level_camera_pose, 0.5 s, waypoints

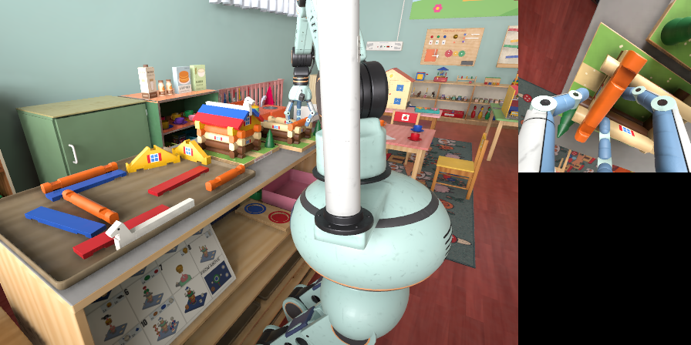R 168 284 1189, 2 100 -1, -83 2 56, 55, tips 0 -35 146, 31 18 146, -30 18 147. Base. Camera 1197, 0 40 92, 100 -1 0
R542571547502600499417502556055t500500500i500500500m500500500 B500500500

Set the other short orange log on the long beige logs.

R541571548502600499417502556052i498500500m501499500
